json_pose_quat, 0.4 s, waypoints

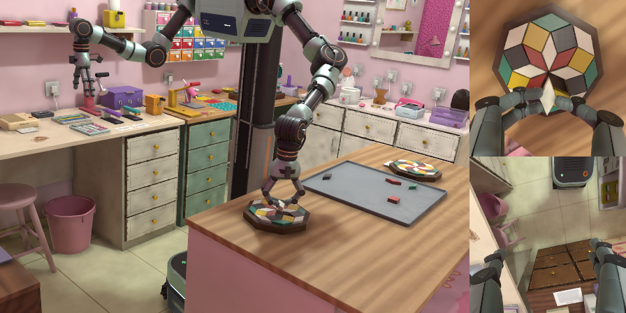R 553 -282 241, 0 0 -100, 0 100 0, 126, tips 0 -75 146, 12 74 147, -12 74 147. L 301 609 63, 0 0 -100, -84 55 0, 16, tips 0 18 130, 12 -15 131, -12 -14 131. Base. Camera 1198 1450 629, -61 -72 -33, -78 62 8
{"right": {"position": [0.553, -0.282, 0.241], "rotation": [0.002, 0.001, -1.000, 0.000], "gripper": 0.126, "thumb": [0.000, -0.075, 0.146], "index": [0.012, 0.074, 0.147], "middle": [-0.012, 0.074, 0.147]}, "left": {"position": [0.301, 0.609, 0.063], "rotation": [0.001, -0.477, 0.879, 0.001], "gripper": 0.016, "thumb": [0.000, 0.018, 0.130], "index": [0.012, -0.015, 0.131], "middle": [-0.012, -0.014, 0.131]}, "base": [0.000, 0.000, 0.000]}

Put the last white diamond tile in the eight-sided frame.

{"right": {"position": [0.552, -0.282, 0.242]}, "left": {"position": [0.301, 0.610, 0.059], "rotation": [0.002, -0.476, 0.879, 0.001], "gripper": 0.001, "thumb": [0.000, 0.010, 0.125], "index": [0.012, -0.007, 0.128], "middle": [-0.012, -0.008, 0.128]}}
